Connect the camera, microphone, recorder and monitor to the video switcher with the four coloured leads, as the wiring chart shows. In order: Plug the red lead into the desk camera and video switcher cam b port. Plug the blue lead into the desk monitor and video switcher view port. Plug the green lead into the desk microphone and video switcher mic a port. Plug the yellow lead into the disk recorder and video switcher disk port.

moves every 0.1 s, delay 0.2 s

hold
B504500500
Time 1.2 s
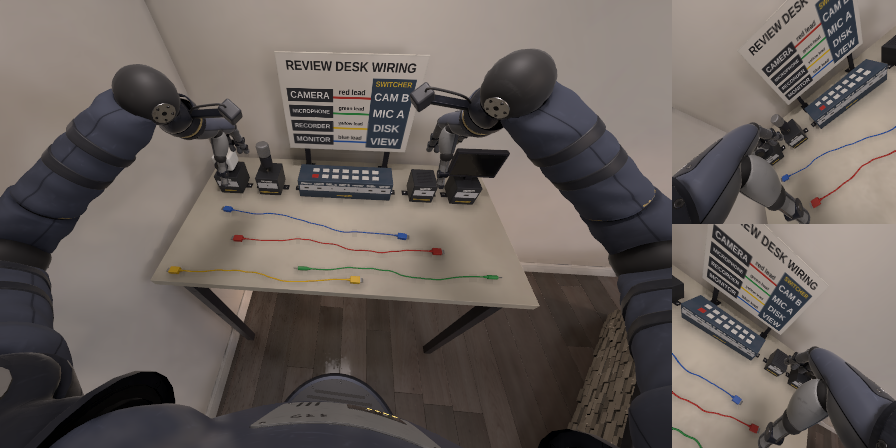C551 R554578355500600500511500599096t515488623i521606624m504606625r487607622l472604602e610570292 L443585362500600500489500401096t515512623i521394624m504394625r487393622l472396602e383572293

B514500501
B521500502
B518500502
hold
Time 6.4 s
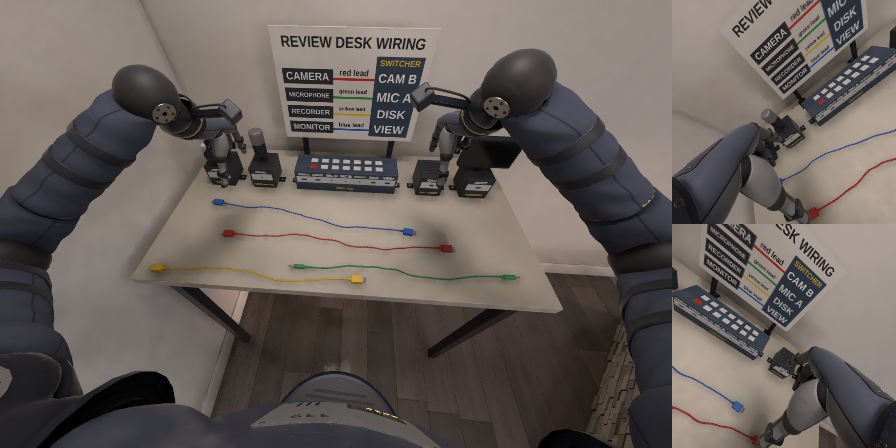C551 R554578355500600500511500599072t515488623i515606624m506544574r490540566l479539559e610570292 L443585362500600500489500401072t515512623i515395624m506456574r490460566l479461560e383573293

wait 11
L501501500500501501500
L502505501502503502500e501505499
L503510502503505503500e503512498
L504514502504508505500e505518497
R500500500 L506518502506510507500e507522496
L505521501507511508500e508527493
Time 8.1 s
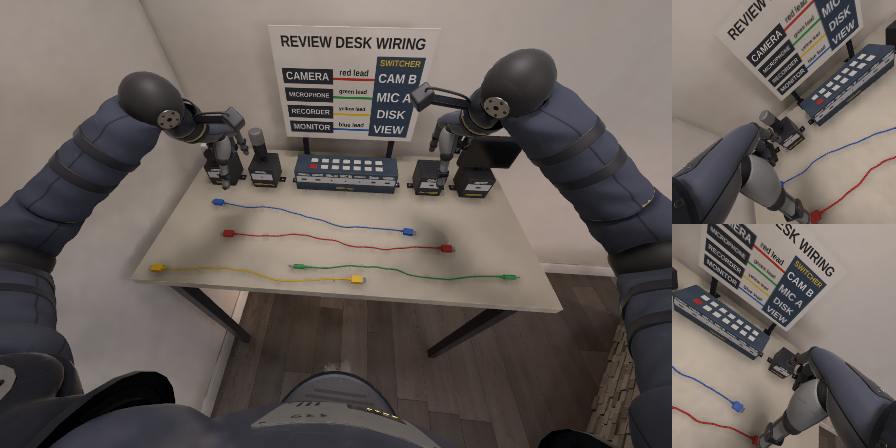C551 R554578355500600500511500599072t515488623i515606624m506544574r490540566l479539559e610570292 L444588363496600503483502401072t515512623i515395624m506456574r490460566l479461560e385577293

L504524500507512509500e509531489
L502526500508512511500e510533485
L499527498509512512500e511535481
L496526496509511513500e511536476
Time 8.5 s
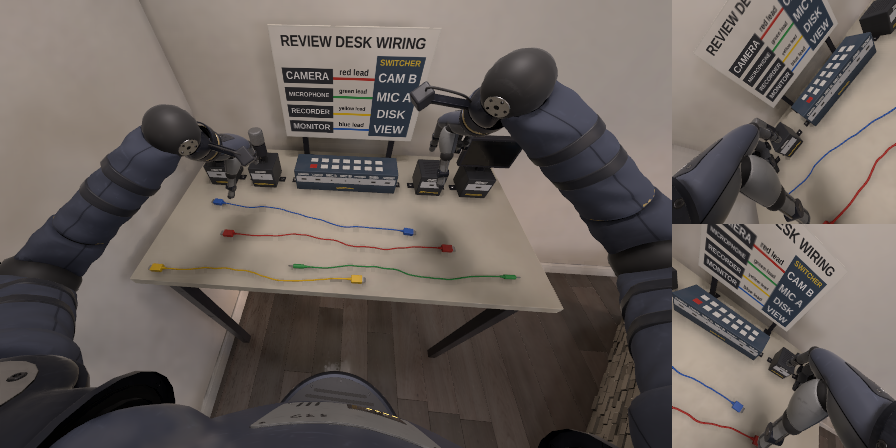C551 R554578355500600500511500599072t515488623i515606624m506544574r490540566l479539559e610570292 L446598364485598515465509407072t515512623i515395624m506456574r490460566l479461560e389590288

L491526494509509514500e512534473
L487525492508507515500e511532469
L484523490507506516500e511528468
L482520488505504516500e510524468
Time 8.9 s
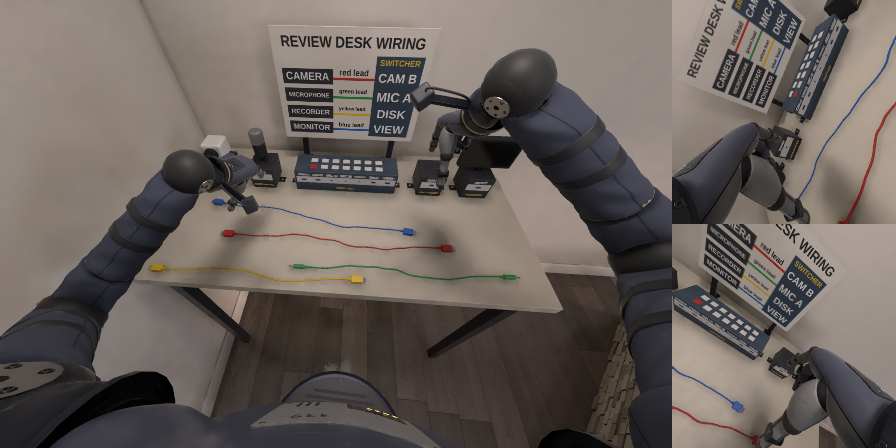C551 R554578355500600500511500599072t515488623i515606624m506544574r490540566l479539559e610570292 L441610362467589533448512416072t515512623i515395624m506456574r490460566l479461560e394605276

L481518487504503515500e509520469
L481515488503502513500e508516471
L484512489502501511500e507512476
L487509491501500509500e505508482
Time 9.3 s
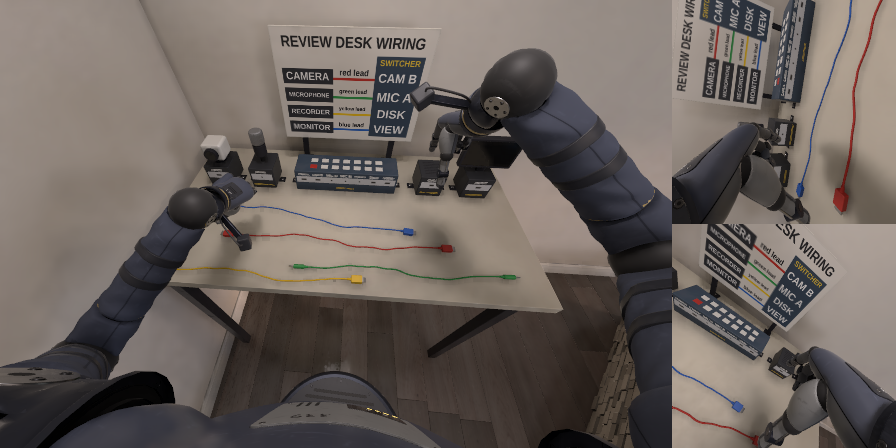C551 R554578355500600500511500599072t515488623i515606624m506544574r490540566l479539559e610570292 L433617358452578540441506419072t515512623i515395624m506456574r490460566l479461560e397614262

L491505494501500506500e503505488
L496502497500500503500e502502494
Le501501499
hold
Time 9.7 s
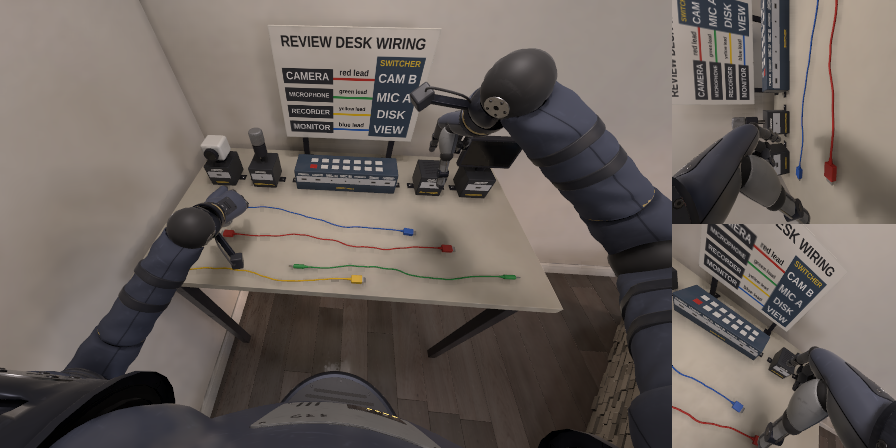C551 R554578355500600500511500599072t515488623i515606624m506544574r490540566l479539559e610570292 L428620355444571542441500420072t515512623i515395624m506456574r490460566l479461560e399617256

hold
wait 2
R499501500500500501500
R496502499499500503500
R492505499499500506500e502501498
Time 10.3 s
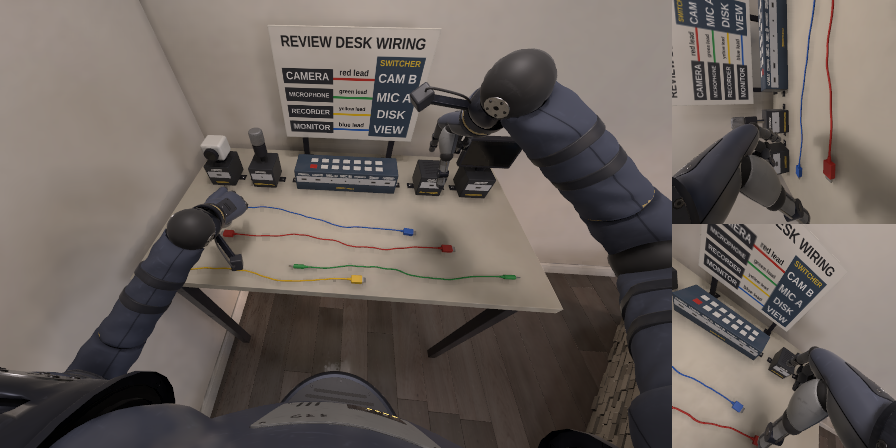C551 R554578355500600500511500599072t515488623i515606624m506544574r490540566l479539559e610570292 L428620354444571541441500419072t515512623i515395624m506456574r490460566l479461560e399617257

R487508498498499509500e503502497
R483509497497499512500e503504496
R478511496496500516500e501507496
R474511494494501520500e503508494
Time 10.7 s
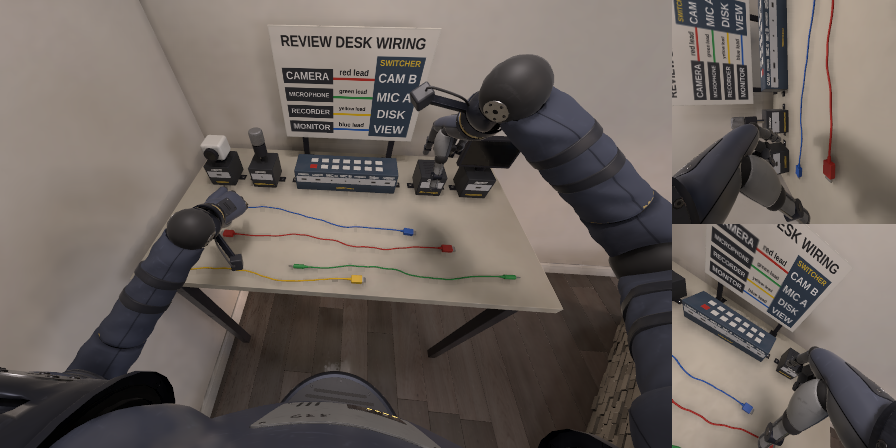C551 R549581354489599497510504599072t515488623i515606624m506544574r490540566l479539559e611571291 L428620354444571541441500419072t515512623i515395624m506456574r490460566l479461560e399617257

R470511491492502524500e504509493
R468509489490503527500e504510492
R465507487487505530500e504511491
R464502486484507533500e504512490
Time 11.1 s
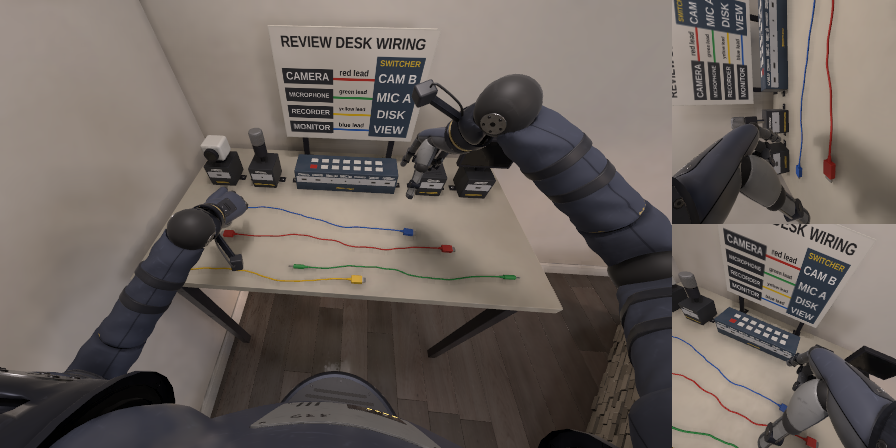C551 R535586350458590488509517598072t515488623i515606624m506544574r490540566l479539559e612575288 L428620354444571541441500419072t515512623i515395624m506456574r490460566l479461560e399617257

R466497486481509536500e505512489
R469491487477511538500e505512488
R473485490473513540500e505513487
R479481495469515542500e505513486
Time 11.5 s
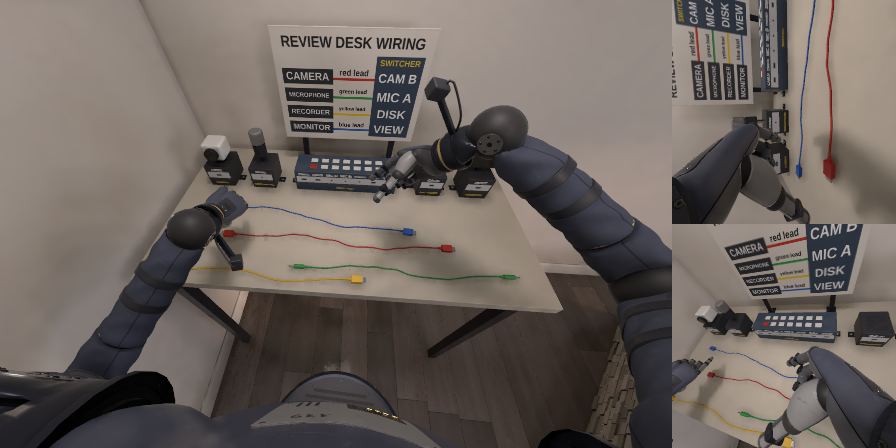C551 R518584344418553477504546589072t515488623i515606624m506544574r490540566l479539559e614580283 L428620354444571541441500419072t515512623i515395624m506456574r490460566l479461560e399617257

R487479501465516543500e505513485
R497478508461518544500e505513484
R508480516458519544500e505513483
R517485523458519544500e504513483
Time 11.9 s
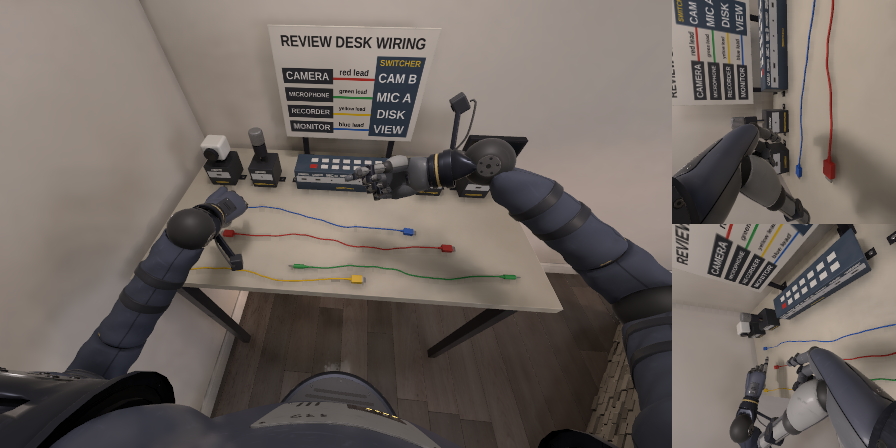C551 R509573343402483490481579558072t515488623i515606624m506544574r490540566l479539559e616586277 L428620354444571541441500419072t515512623i515395624m506456574r490460566l479461560e399617257

R525491529458520544500e503513484
R533499531459521544500e503513484
R538505530461521543500
R541511527465521541500
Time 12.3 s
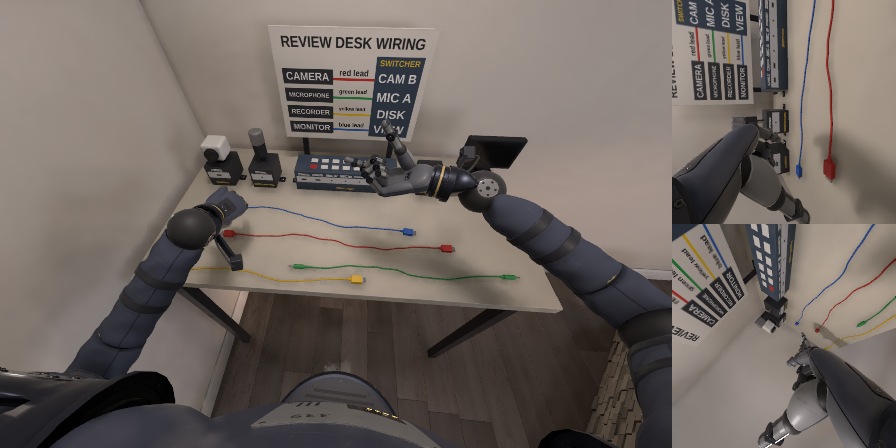C551 R522566358444436552431571514072t515488623i515606624m506544574r490540566l479539559e618590270 L428620354444571541441500419072t515512623i515395624m506456574r490460566l479461560e399617257

R542515522469522539500
R540519516472522537500
R538521510474522534500
R536523504477521531500
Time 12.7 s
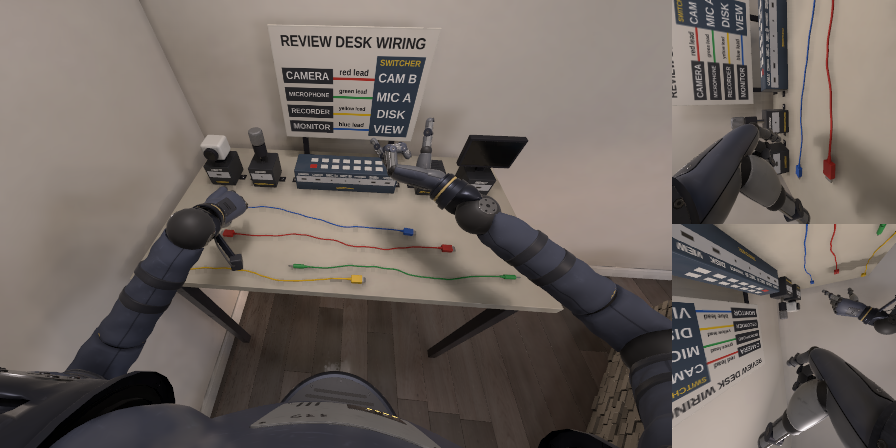C551 R542573370503456590405527517072t515488623i515606624m506544574r490540566l479539559e617596265 L428620354444571541441500419072t515512623i515395624m506456574r490460566l479461560e399617257

R533525499479521528500
R529527493480520525500
R526528489480519522500
R522529485481518520500
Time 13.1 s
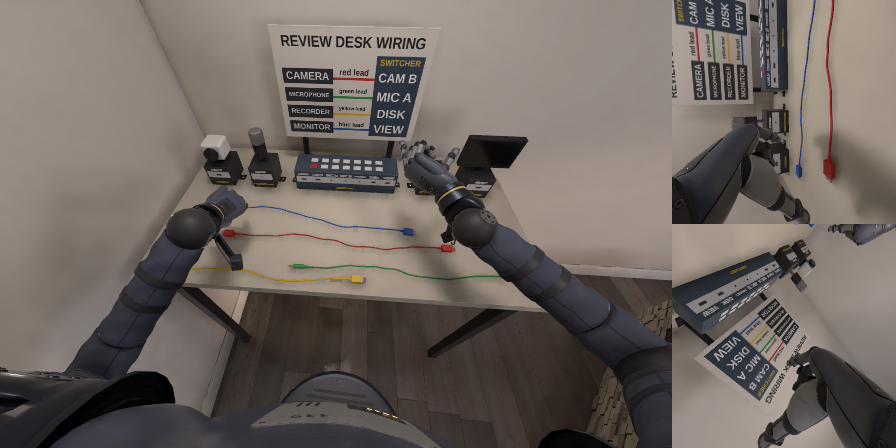C551 R557584371539493592408498539072t515488623i515606624m506544574r490540566l479539559e615601261 L428620354444571541441500419072t515512623i515395624m506456574r490460566l479461560e399617257

R518529481482517518500
R515528479482516516500
R512527477483515514500
R509525476485513512500
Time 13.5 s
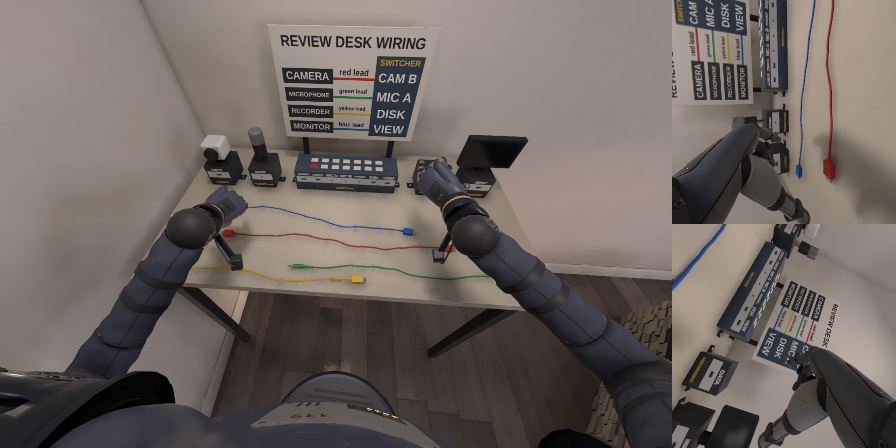C551 R567599363558532575424487564072t515488623i515606624m506544574r490540566l479539559e613605258 L428620354444571541441500419072t515512623i515395624m506456574r490460566l479461560e399617257

R507522477486512510500
R506519478487510509500
R505516480488509507500
R503514483490507505500
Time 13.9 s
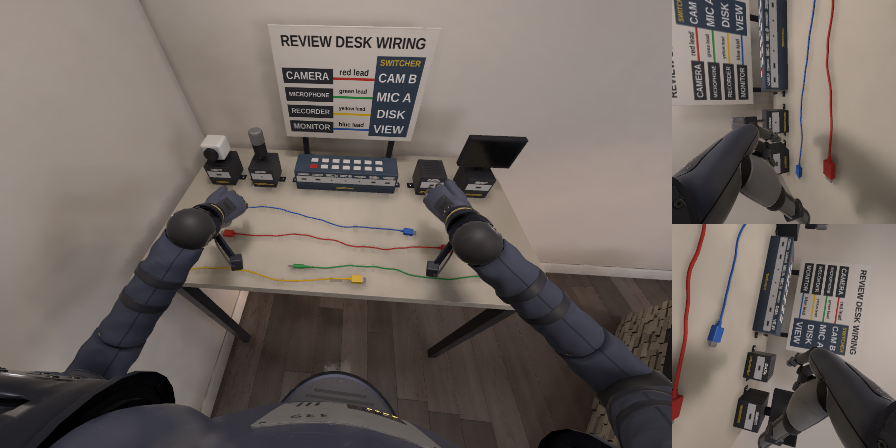C551 R572612350562560551441492581072t515488623i515606624m506544574r490540566l479539559e611608255 L428620354444571541441500419072t515512623i515395624m506456574r490460566l479461560e399617257

R501510486492506504500e494507496
R501507489494504504500
R501505493496503502500
R501502497
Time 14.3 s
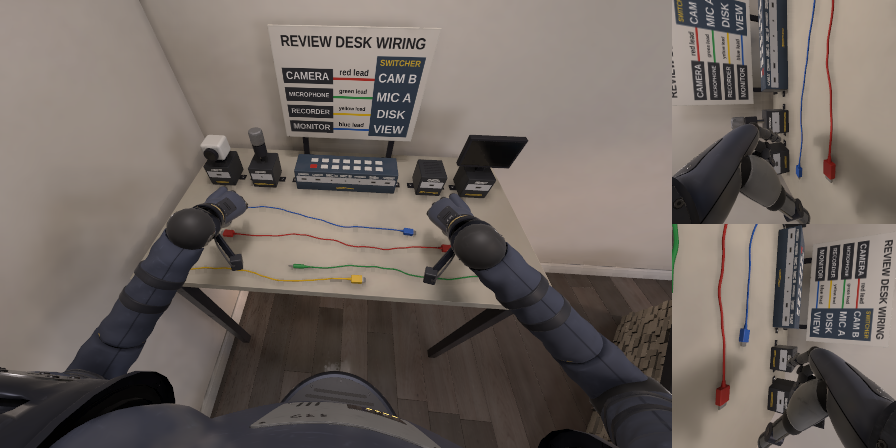C551 R573617344561570538449499586072t515488623i515606624m506544574r490540566l479539559e609610253 L428620354443571541441500419072t515512623i515395624m506456574r490460566l479461560e399617257

hold
hold
hold
hold
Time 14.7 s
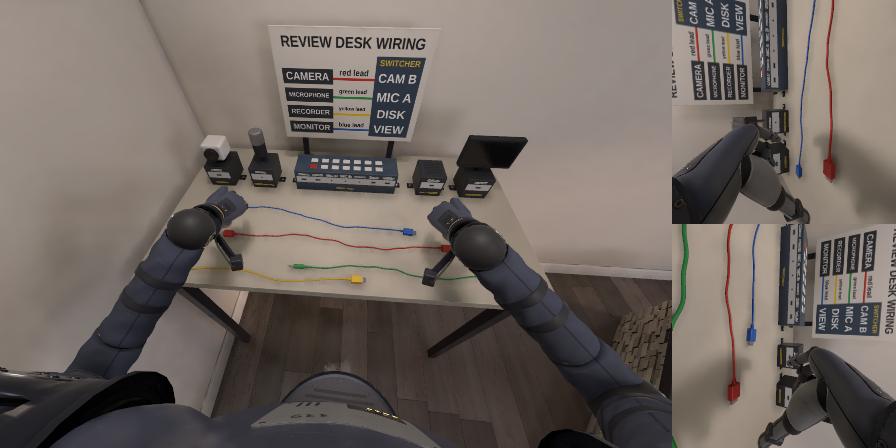C551 R573618343561571535450500587072t515488623i515606624m506544574r490540566l479539559e609610253 L428620354444571541441500419072t515512623i515395624m506456574r490460566l479461560e399617257

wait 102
R499503500500504500500t500503501i500497501 L500502500500497500500t500497501i500508502
R499505500500508500500t500511502i500489502 L500504501501493500500t500489502i500517502
R499506501500511500500t500511501i500489501 L501505501501490500500t500489501i500516501
R499508501500513500500t500512500i500487500 L501506501500488500500t500488500i500511500
R499510501500514500500t500509500i500489500 L501507502500486500500t500490500i500510500
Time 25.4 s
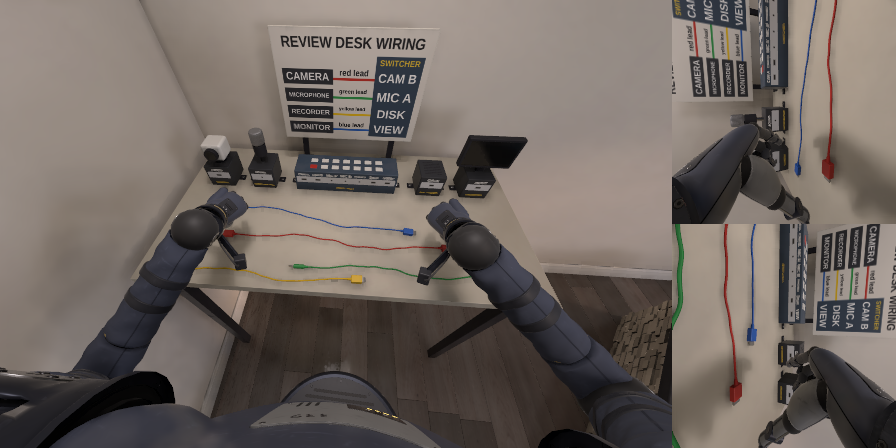C551 R573619342564571530458500591060t515495625i515598626m506544574r490540566l479539559e605613255 L428622355441571538446501416058t515505625i515408626m506456574r490460566l479461560e403619258

R500510502500515500500t500511500i500488500 L501508502500485501500t500489500i500512500
R499510502500516500500t500513500i500488500 L501508501500485501500t500488500i500511500
R499510501500516500500i500488500 L501507501500485500500t500490500i500505500
R499509501500515499500t500510500i500495500 L501507501500486500500t500490500i500506500
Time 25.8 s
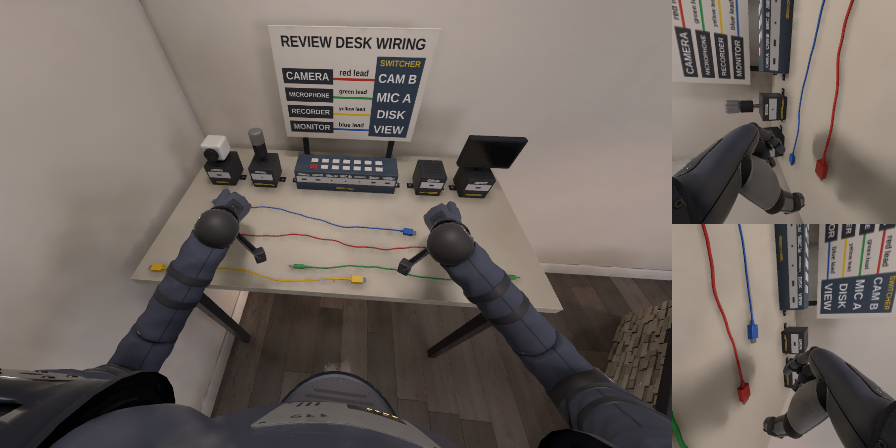C551 R573624343568571515479500598040t515508625i515582625m506544574r490540566l479539559e595617259 L428625355434571524466500406037t515491625i515422626m506456574r490460566l479461560e413624261

R499508501500514499500t500508500i500495500 L500506501500488500500t500495500i500501500
R499507501500512500500t500502499i500495499 L500505501500490500500t500494499i501512498m500500499r500500499l500500499
R500506501500509500500t501513497i502481496m500500497r500500498l500500498 L500504501500492500500t500498500i500502500m499500500r499500500l501500500
R500503500500505500500t500503499i500497499m500500499r499500500l500500501 L500503501500495500500t500493499i500507499m500500499
